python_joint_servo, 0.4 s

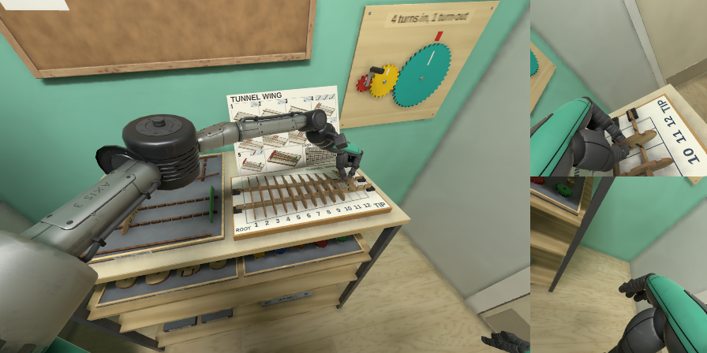R joints 85 111 -126 122 -163 17 -118, 301 -433 711, 0 0 -100, 100 0 0, 96, tips 15 -12 123, 21 106 124, 4 106 125, -13 107 122, -28 104 102. L joints 101 10 -100 55 122 -44 -24, 628 -94 928, -7 -17 -98, -51 85 -12, 0, tips 15 -40 124, 16 -55 126, 6 -45 64, -10 -43 57, -21 -41 52. Torso joints 220. Base. Head 15 30. Camera 155 24 1280, 74 23 -63, 26 -96 -4
right.servo_j([1.480, 1.938, -2.195, 2.136, -2.851, 0.295, -2.063])
right.gripper.move(0.096)
right.move_thumb(0.015, -0.012, 0.123)
right.move_index(0.021, 0.106, 0.124)
right.move_middle(0.004, 0.106, 0.125)
right.move_ring(-0.013, 0.107, 0.122)
right.move_little(-0.028, 0.104, 0.102)
left.servo_j([1.761, 0.176, -1.749, 0.965, 2.121, -0.767, -0.413])
left.gripper.move(0.000)
left.move_thumb(0.015, -0.040, 0.124)
left.move_index(0.016, -0.055, 0.126)
left.move_middle(0.006, -0.045, 0.064)
left.move_ring(-0.010, -0.043, 0.057)
left.move_little(-0.021, -0.041, 0.052)
torso.move(0.220)
base.move(0.000, 0.000, 0.000)
head.move(0.270, 0.531)

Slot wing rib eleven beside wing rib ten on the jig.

left.servo_j([1.750, 0.195, -1.757, 0.999, 2.100, -0.725, -0.403])
left.move_thumb(0.016, -0.049, 0.122)
left.move_index(0.017, -0.046, 0.123)
left.move_middle(0.006, -0.044, 0.064)
left.move_little(-0.021, -0.040, 0.053)
